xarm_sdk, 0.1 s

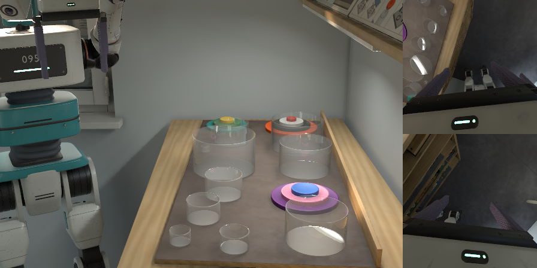R 363 -279 231, 25 0 -97, 0 -100 0, 128. L 497 51 366, 0 0 -100, 0 -100 0, 128. Base. Camera 1710 -210 603, -85 41 -32, 44 90 -2
right.set_servo_cartesian([362.7, -279.4, 231.5, 180.0, -14.5, 0.2])
right.set_gripper_position(850)
left.set_servo_cartesian([497.3, 50.7, 365.9, 180.0, -0.3, 0.0])
left.set_gripper_position(850)
base.move(0.0, 0.0, 0.0)

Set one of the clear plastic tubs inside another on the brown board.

right.set_servo_cartesian([365.3, -279.6, 230.3, 180.0, -14.3, 0.2])
left.set_servo_cartesian([500.4, 50.5, 364.2, 180.0, 0.0, 0.0])
base.move(39.7, 0.0, 0.0)
